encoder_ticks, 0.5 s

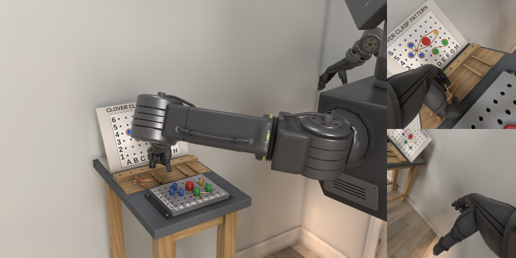R joints -61 78 87 126 85 -80 24, 388 -416 1033, 0 0 -100, 100 0 0, 81, tips 13 -10 103, 18 89 104, 3 90 105, -11 90 102, -24 88 86. L joints 97 36 -119 85 83 -32 35, 615 131 831, -7 -10 -99, -92 39 3, 17, tips 14 -19 90, 14 -60 92, 6 -36 62, -9 -35 54, -18 -32 49. Torso joints 645. Base. Camera -249 802 1378, 69 -63 -35, -67 -74 1
1354,2933,3041,3476,3017,1133,2317,81,13,-10,103,18,89,104,3,90,105,-11,90,102,-24,88,86,3150,2457,698,3013,2998,1686,2451,17,14,-19,90,14,-60,92,6,-36,62,-9,-35,54,-18,-32,49,645,0,0,2048

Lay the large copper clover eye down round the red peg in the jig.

1355,2933,3042,3475,3019,1131,2317,81,13,-10,103,18,89,104,3,90,105,-11,90,102,-24,88,86,3088,2397,694,2876,3006,1736,2480,17,14,-18,90,14,-60,92,6,-36,61,-9,-34,55,-18,-33,50,644,0,0,2048
